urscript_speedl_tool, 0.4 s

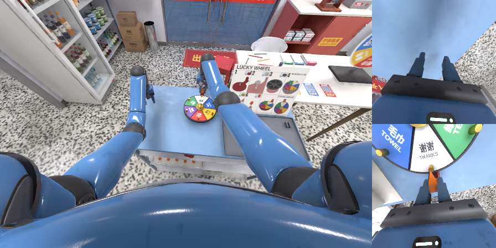R 117 634 636, 0 100 0, -98 0 18, 21. L -244 645 548, 0 100 0, -97 0 -26, 44. Base. Camera 712, 0 87 50, 100 0 0

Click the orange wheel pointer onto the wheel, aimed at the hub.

speedl(in_tool([0.000, 0.000, 0.000, 0.00, 0.00, 0.00]), a=5) # right
rq_move(144) # right
speedl(in_tool([0.000, 0.000, 0.000, 0.00, 0.00, 0.00]), a=5) # left
rq_move(135) # left
set_base([0.000, 0.000, 0.000])
